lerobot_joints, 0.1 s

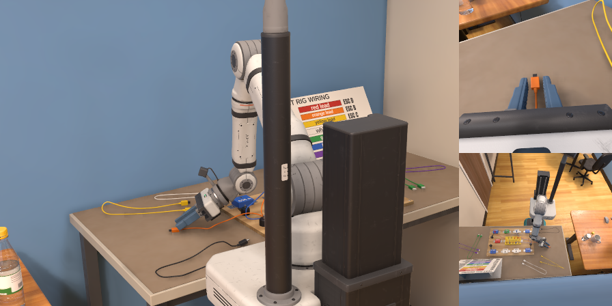R joints 9 48 123 94 56 11, 538 109 846, 28 79 -54, 94 -33 1, 24. Torso joints 514. Base. Camera -1044 737 1576, 85 -43 -29, -46 -89 -3
{"j1.pos": 9.3, "j2.pos": 47.6, "j3.pos": 122.7, "j4.pos": 93.9, "j5.pos": 56.1, "j6.pos": 11.0, "grip.pos": 22, "t1.pos": 513.7, "forward.pos": 0.0, "left.pos": 0.0, "turn_left.pos": 0.0}

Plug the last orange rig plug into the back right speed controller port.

{"j1.pos": 8.8, "j2.pos": 49.2, "j3.pos": 122.1, "j4.pos": 95.2, "j5.pos": 56.6, "j6.pos": 9.7, "grip.pos": 22, "t1.pos": 513.8, "forward.pos": 0.0, "left.pos": 0.0, "turn_left.pos": 0.0}
